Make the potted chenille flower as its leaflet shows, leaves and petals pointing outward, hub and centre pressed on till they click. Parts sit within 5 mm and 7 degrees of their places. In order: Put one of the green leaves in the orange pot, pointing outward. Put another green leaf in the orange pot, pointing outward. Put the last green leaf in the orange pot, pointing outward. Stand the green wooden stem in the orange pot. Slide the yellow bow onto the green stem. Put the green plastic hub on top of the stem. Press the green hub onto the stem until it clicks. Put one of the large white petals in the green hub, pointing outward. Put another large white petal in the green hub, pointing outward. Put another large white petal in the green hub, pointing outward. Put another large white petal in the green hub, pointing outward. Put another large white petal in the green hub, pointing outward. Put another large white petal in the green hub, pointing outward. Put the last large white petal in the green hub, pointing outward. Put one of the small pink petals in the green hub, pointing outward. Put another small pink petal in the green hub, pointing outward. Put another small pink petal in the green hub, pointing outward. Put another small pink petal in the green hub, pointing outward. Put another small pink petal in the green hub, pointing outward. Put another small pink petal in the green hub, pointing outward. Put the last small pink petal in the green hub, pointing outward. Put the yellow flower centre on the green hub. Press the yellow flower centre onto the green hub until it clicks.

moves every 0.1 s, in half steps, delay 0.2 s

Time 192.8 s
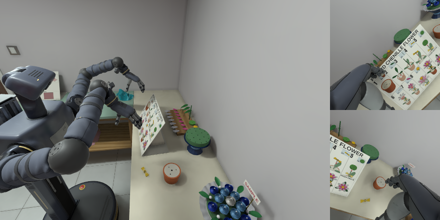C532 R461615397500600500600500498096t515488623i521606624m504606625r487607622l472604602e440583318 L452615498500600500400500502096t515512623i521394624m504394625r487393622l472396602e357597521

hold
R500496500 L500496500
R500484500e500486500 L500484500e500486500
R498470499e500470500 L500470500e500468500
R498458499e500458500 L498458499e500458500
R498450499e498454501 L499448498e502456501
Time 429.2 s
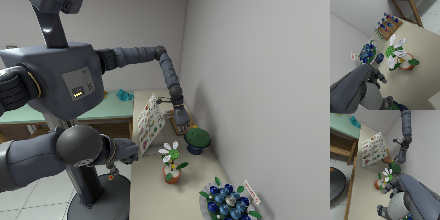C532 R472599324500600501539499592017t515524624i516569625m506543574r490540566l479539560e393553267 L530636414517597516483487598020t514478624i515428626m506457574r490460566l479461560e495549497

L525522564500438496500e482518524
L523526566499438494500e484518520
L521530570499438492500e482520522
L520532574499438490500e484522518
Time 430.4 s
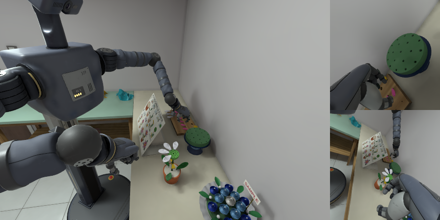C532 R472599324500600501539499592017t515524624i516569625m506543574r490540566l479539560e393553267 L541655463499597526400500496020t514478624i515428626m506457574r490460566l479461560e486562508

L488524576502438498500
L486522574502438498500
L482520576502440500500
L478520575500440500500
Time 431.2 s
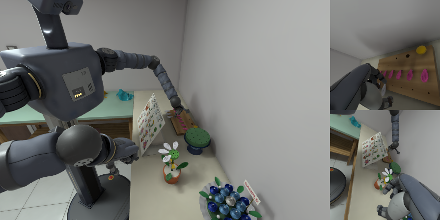C532 R472599324500600501539500592017t515524624i516569625m506543574r490540566l479539560e393553267 L534665496480596518444504417020t514478624i515428626m506457574r490460566l479461560e485567509

L478518579500440500500
L482516580500440500500
L484518582500442500500
L486528564500458500500
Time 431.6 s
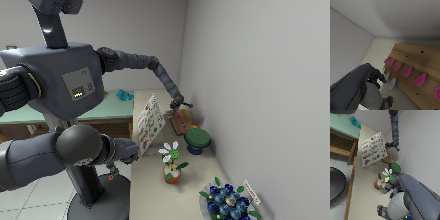C532 R472599324500600501539499592017t515524624i516569625m506543574r490540566l479539560e393553267 L529669511475596508481503402020t514478624i515428626m506457574r490460566l479461560e484568509

L488538535500476500500
L491530515
L496512504502498500500
L500500500
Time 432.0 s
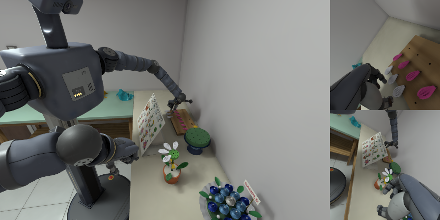C532 R472599324500600500539500592017t515524624i516569625m506543574r490540566l479539560e393553267 L526674525474596498518503402020t514478624i515428626m506457574r490460566l479461560e484574506

hold
L500500500t501501500i500499500
L496518500
L490538499498502500500
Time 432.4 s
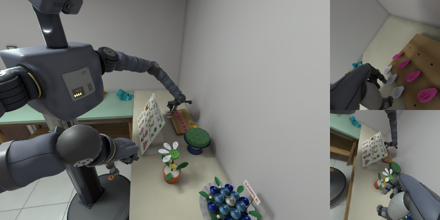C532 R471599324500600501539499592017t515524624i516569625m506543574r490540566l479539560e393553267 L525677526474597498520504402020t514478624i515428626m506457574r490460566l479461560e484575506

L488548497
L488546499
L490538497
L492528499
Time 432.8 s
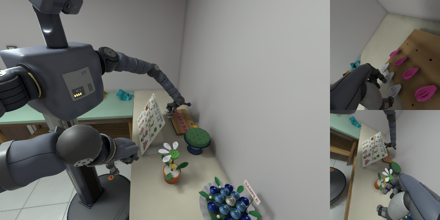C532 R472599324500600501539500592017t515524624i516569625m506543574r490540566l479539560e393553267 L523684526474596498519503402022t515479624i515427626m506457574r490460566l479461560e485579503

L494516501
hold
hold
Lt500498500i500503500
